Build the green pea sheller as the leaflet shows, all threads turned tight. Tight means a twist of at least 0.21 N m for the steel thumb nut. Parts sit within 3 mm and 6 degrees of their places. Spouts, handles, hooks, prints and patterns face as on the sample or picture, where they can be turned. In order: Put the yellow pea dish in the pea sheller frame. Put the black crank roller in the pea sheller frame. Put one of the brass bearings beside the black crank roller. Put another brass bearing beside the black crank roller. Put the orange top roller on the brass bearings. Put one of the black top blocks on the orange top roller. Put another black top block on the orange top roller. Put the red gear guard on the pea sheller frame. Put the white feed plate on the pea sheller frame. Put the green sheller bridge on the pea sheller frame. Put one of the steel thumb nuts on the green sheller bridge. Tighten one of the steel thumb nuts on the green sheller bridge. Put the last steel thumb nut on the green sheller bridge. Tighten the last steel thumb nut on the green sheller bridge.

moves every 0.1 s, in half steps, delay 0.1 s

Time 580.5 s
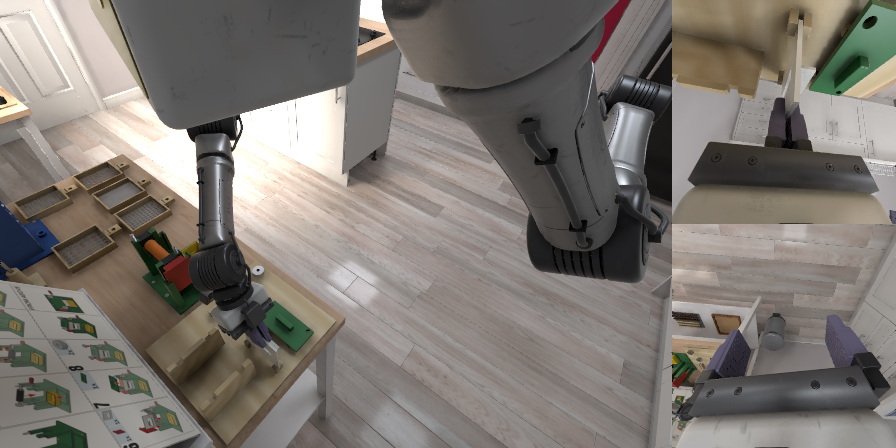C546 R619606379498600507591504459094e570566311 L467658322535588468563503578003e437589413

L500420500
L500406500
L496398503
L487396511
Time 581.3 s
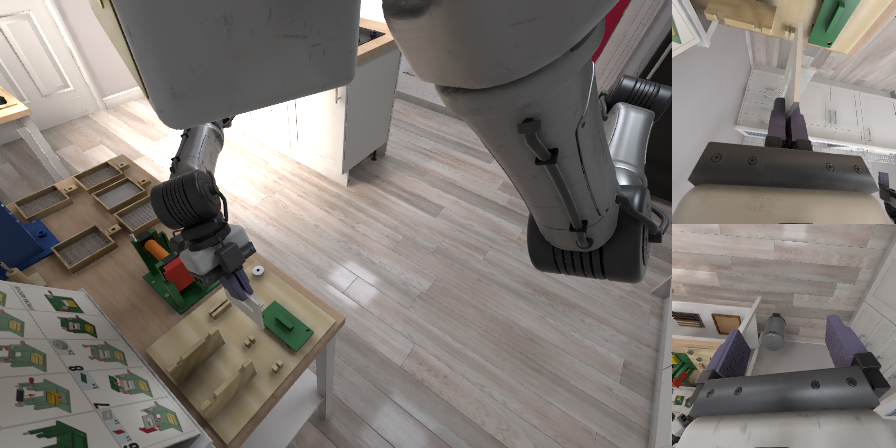C546 R619606379498600507591504459094e570566311 L459623330535588468563503578003e428585427

L416500577
L419502576
L419502576503500499500
L418500578
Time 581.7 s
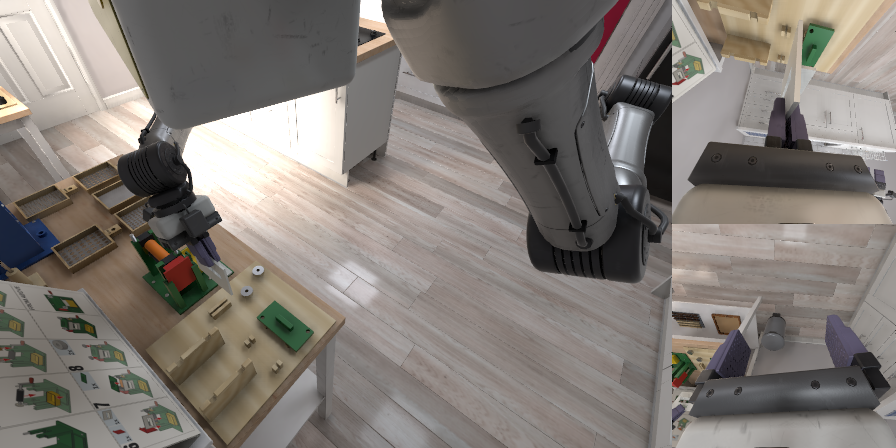C546 R619606379498600507591505459094e570566311 L442623346536588468563503578003e415574444

L417500575e436432565
L419502576e429422561
L419502576
L419508576501500498500e442418548
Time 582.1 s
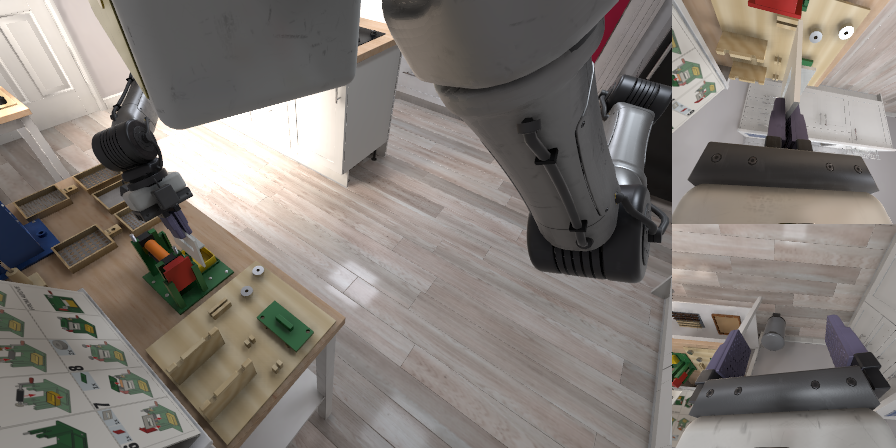C546 R619606379498600507591505459094e570566311 L424623363536588469563502578003e401559457

L423518572e447424534
L436538558503500499500
L456554542
L479552521
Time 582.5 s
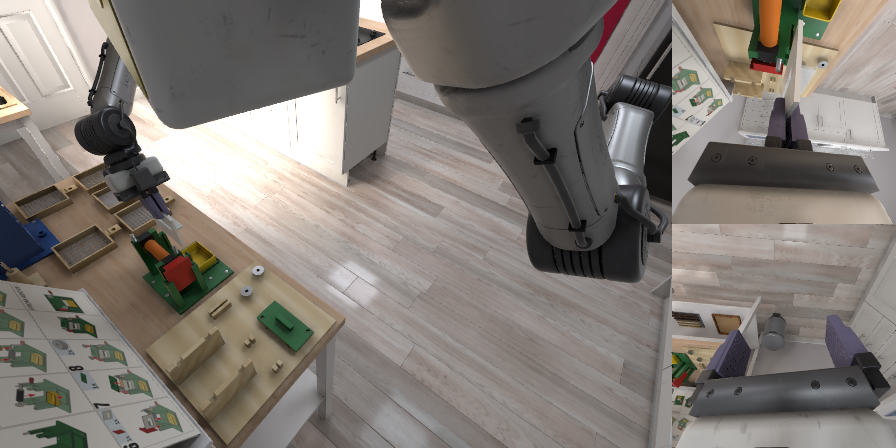C546 R619606379498600507591505459094e570566311 L409629376537588470563500578003e394548462

L493538508
L499518502
hold
hold
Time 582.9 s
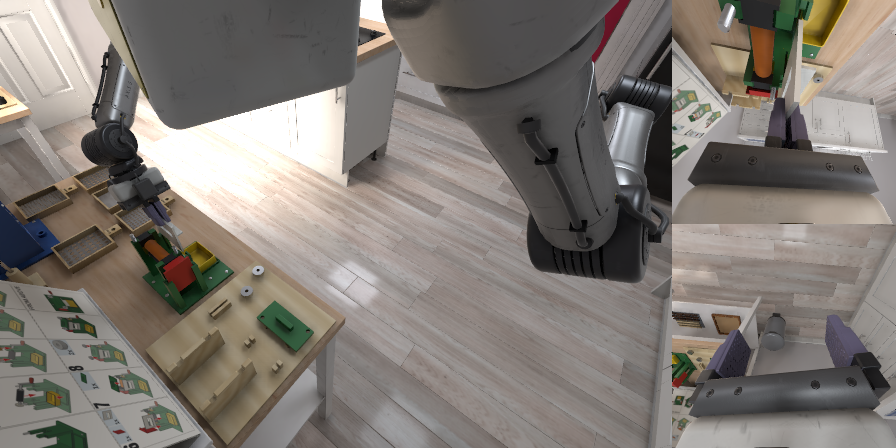C546 R619606379498600507591504459094e570566311 L408635378536588470563500578003e395550461

L500500500
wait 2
L500512500
L500524500
L500534500
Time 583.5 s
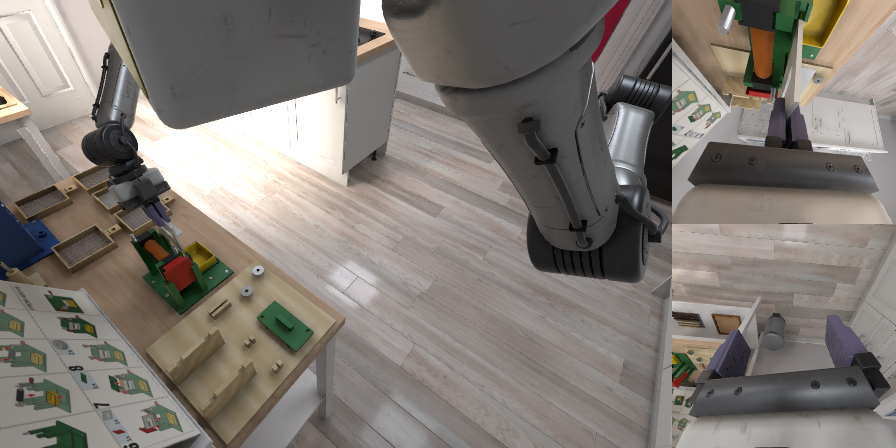C546 R619606379498600507591504459094e570566311 L408637378536588470563500578003e395551460

L500538500
L500542500502500501500
L500540500
L500534500
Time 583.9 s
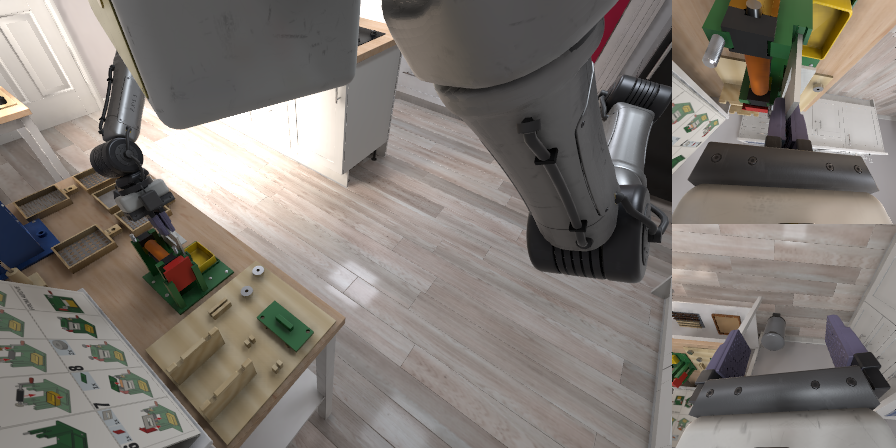C546 R619606379498600507591504459094e570566311 L408645378536588471563500578003e397556457

L500528500
L500522500
L500518500
L500510500
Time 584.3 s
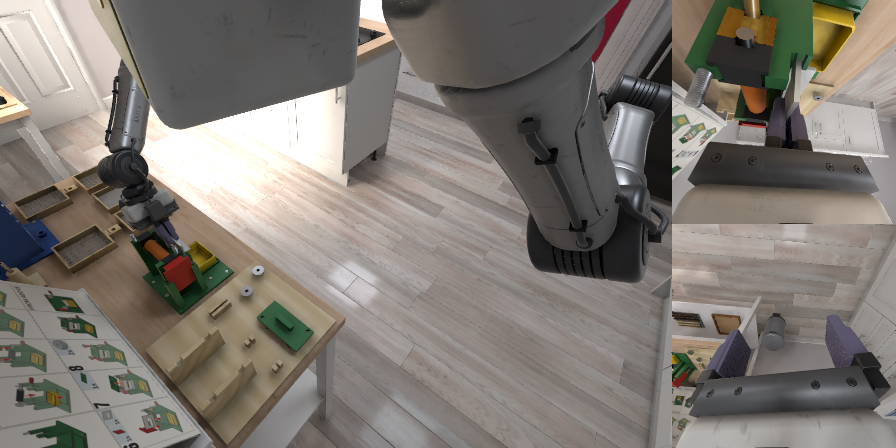C546 R619606379498600507591504459094e570566311 L408651378536589471563500578003e398559454

hold
hold
L499502502500500500511
hold
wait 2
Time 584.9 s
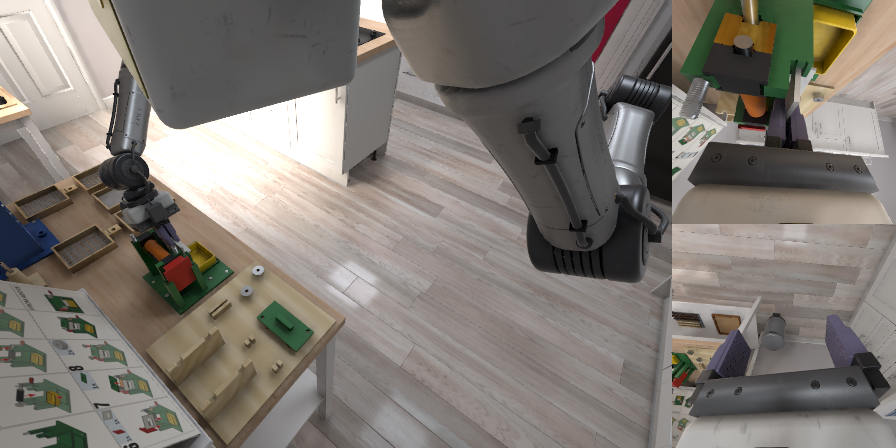C546 R619606379498600507591504459094e570566311 L408652378536588470563500578005e398559454

hold
hold
L500494500
L500482500
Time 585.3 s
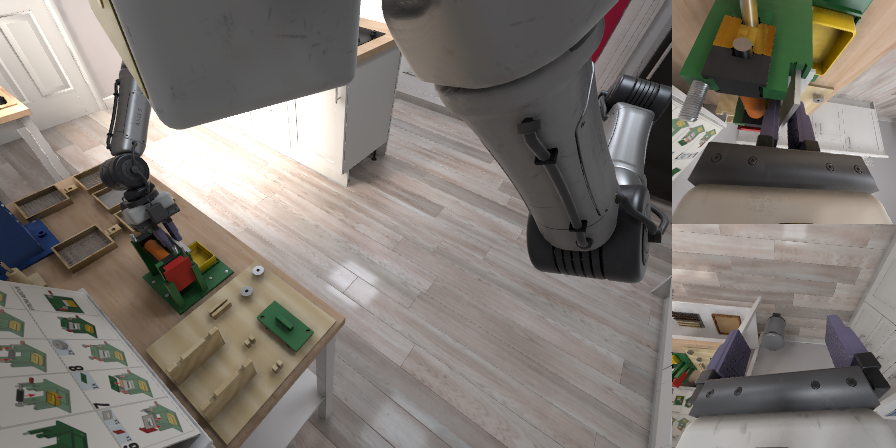C546 R619606379498600507591504459094e570566311 L408652378536588470563500578014e398558454

L500462500
L500440500e493472526
L514432492500500500516
L543440476
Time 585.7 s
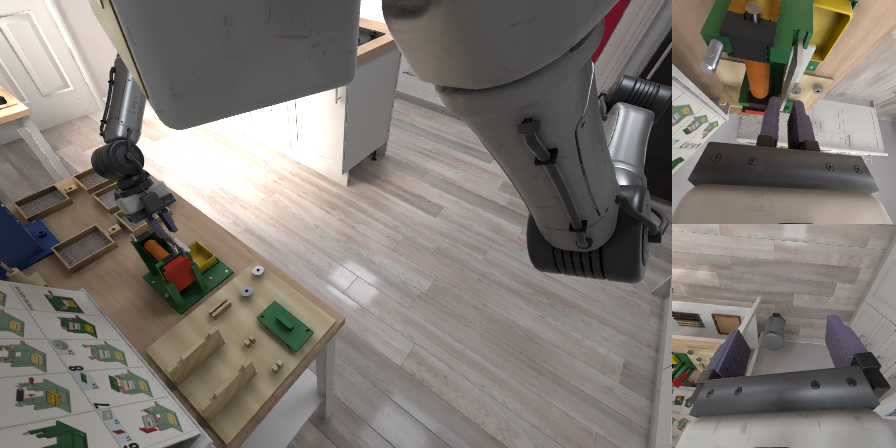C546 R619606379498600507591505459094e570566311 L408641378536588471563500578014e396554459

L570466461
L586498452
L594518447
L595524445
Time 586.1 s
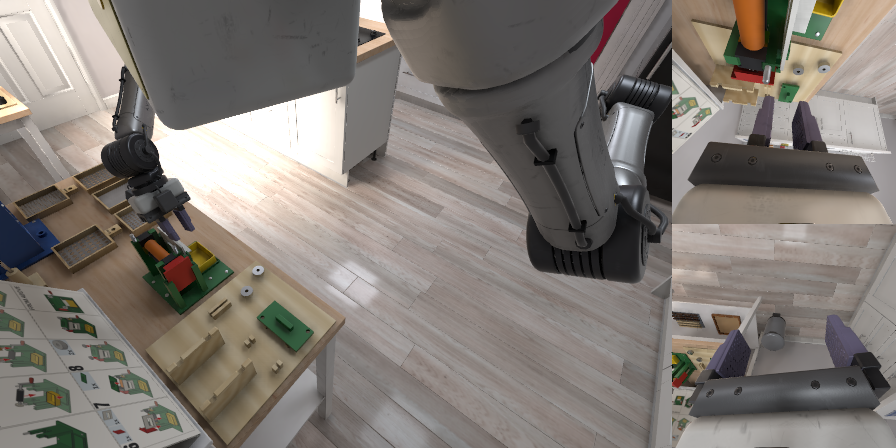C546 R619606379498600507591504459094e570566311 L425638368536588471563500578030e402561455

L594524447e563562462
L593524449e568558460
L593524449
L591524448
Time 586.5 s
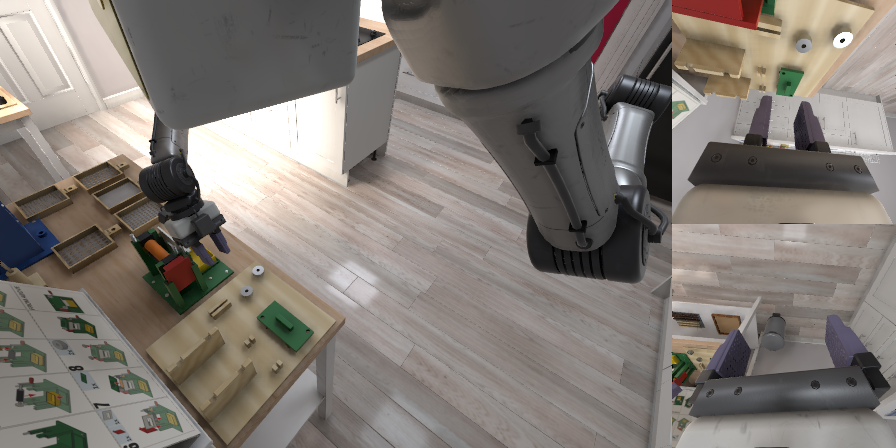C546 R619606379498600507591504459094e570566311 L445643357536588470563500578030e416574446

L593524449
L593524449
L587536450
L577552456
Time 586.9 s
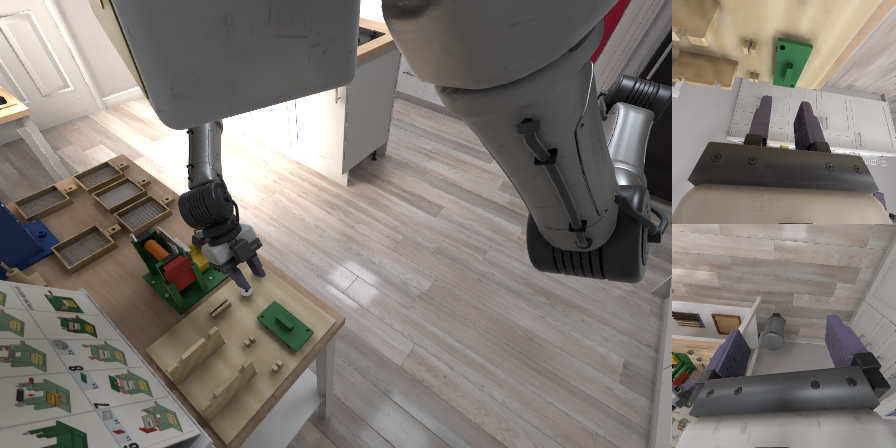C546 R619606379498600507591504459094e570566311 L464649346537588471563500578030e430582435

L560568467
L538576480
L517568491
L504548497
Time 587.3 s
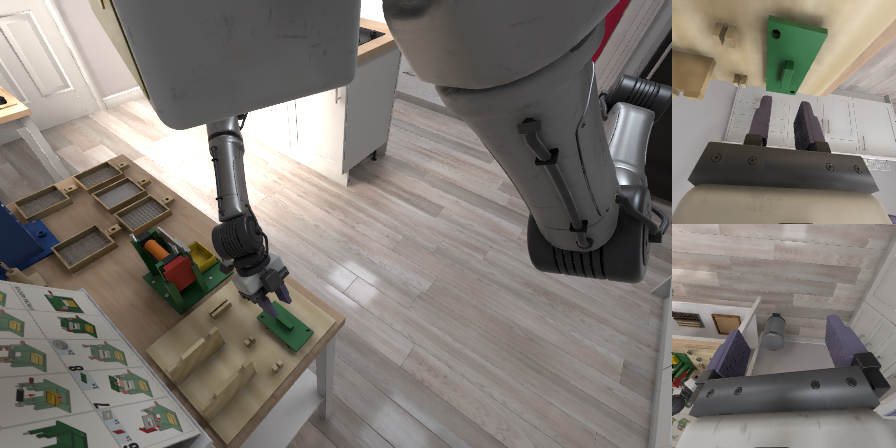C546 R619606379498600507591504459094e570566311 L474664341536588471563500578030e438586425

L500526500
L500510500
hold
hold
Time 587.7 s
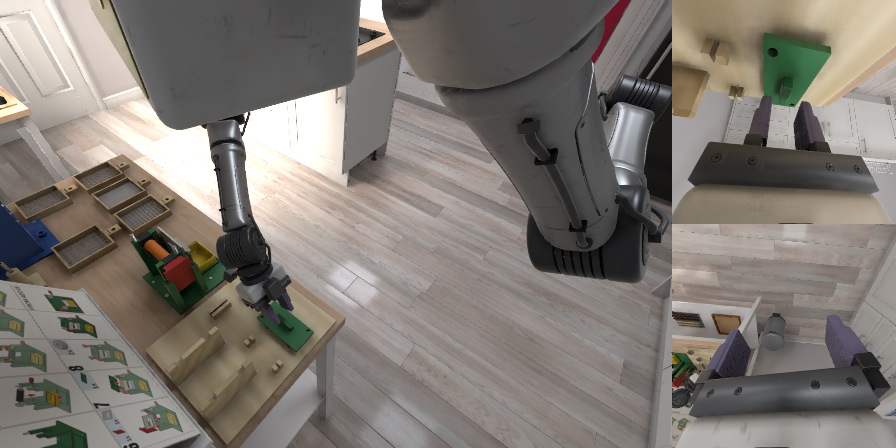C546 R619606379498600507591504459094e570566311 L474668341536588471563500578030e439587423

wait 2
L501506498
L505514496
L509522491
L512526491
L509524491
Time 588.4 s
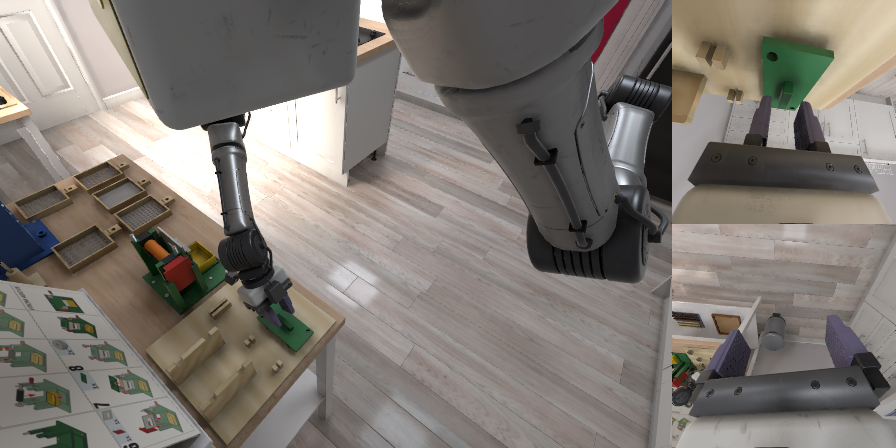C546 R619606379498600507591504459094e570566311 L475671340536588471563500578030e440588420

L507518495
hold
hold
hold
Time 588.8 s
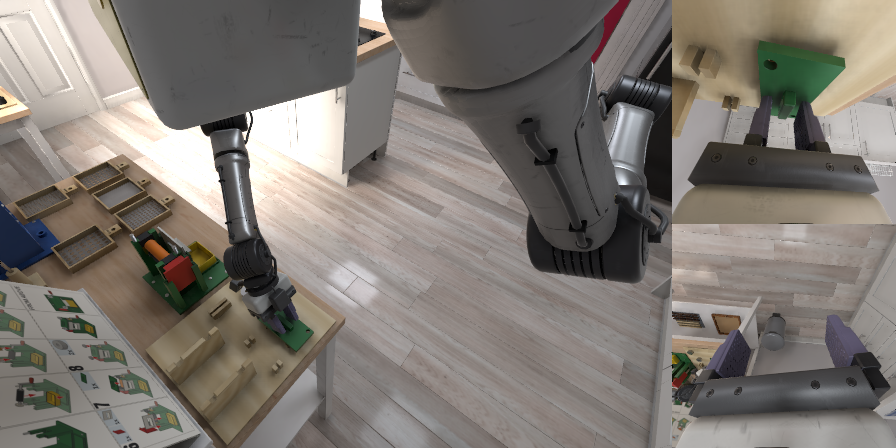C546 R619606379498600507591504459094e570566311 L476674339536588470563500578030e441588418

L499502502500500500470
hold
L500500500
hold
hold
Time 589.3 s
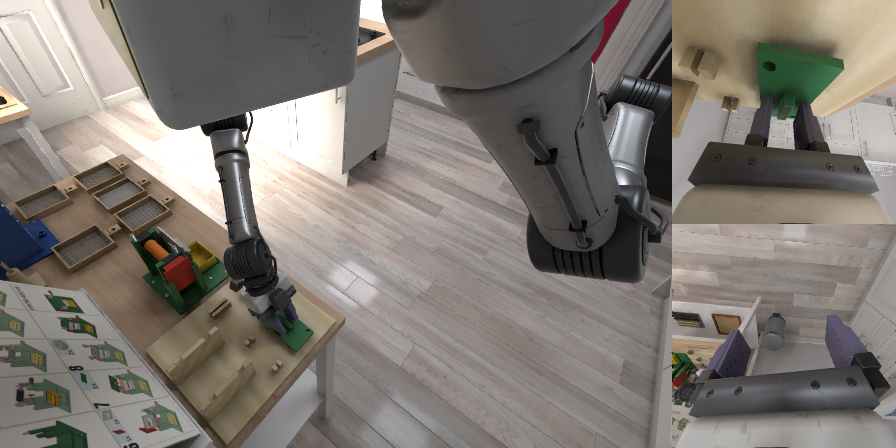C546 R619606379498600507591504459094e570566311 L476674339536588470563500578020e441588418

hold
hold
hold
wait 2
L500488500
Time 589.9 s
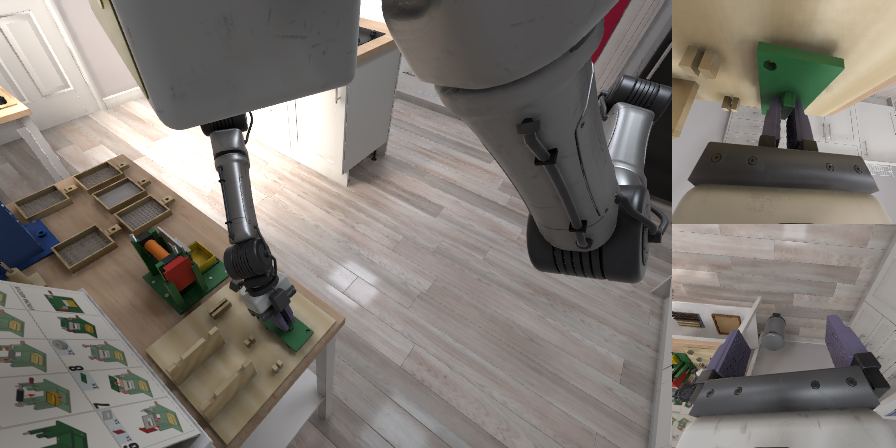C546 R619606379498600507591504459094e570566311 L476674339536588470563500578012e441588418

L500474500
L500456500
L500438500
L500418500
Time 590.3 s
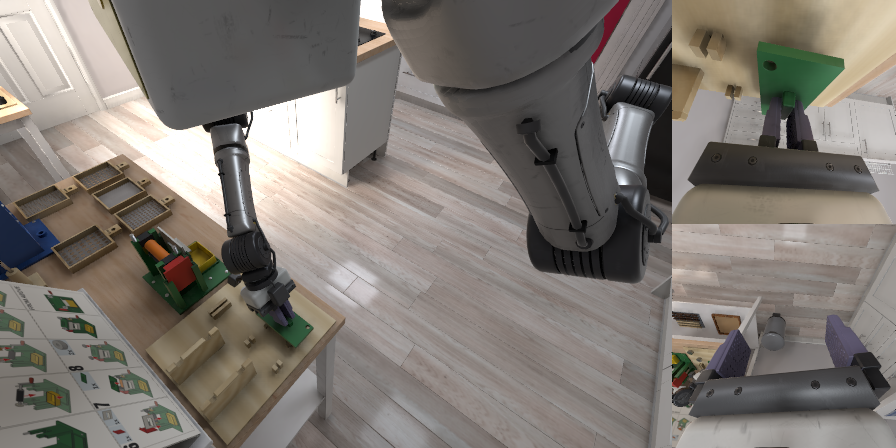C546 R619606379498600507591504459094e570566311 L476666339536588471563500578012e441587423

L500402500
L497394501
L490396501
L466412516
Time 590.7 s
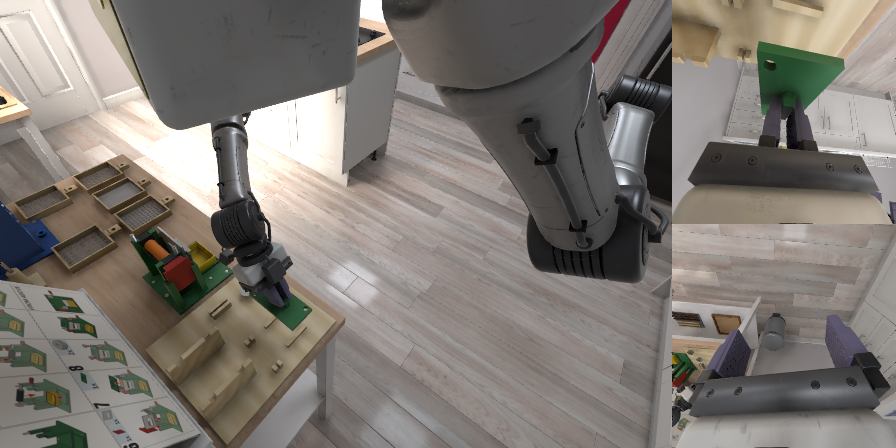C546 R619606379498600507591504459094e570566311 L475644339536588470563500578012e439585430

L440432530
L417464543
L405488548
L402500549
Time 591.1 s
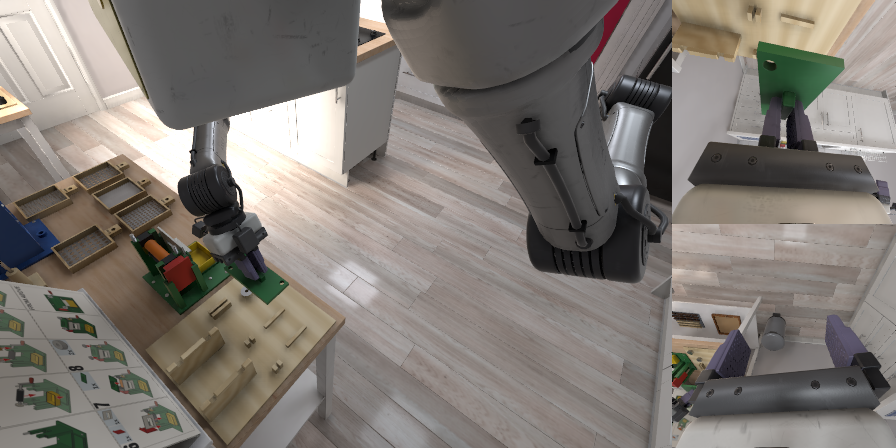C546 R619606379498600507591505459094e570566311 L460635347537588471563500578012e427580440

L401502550
L401502550
L401500550
L402500549
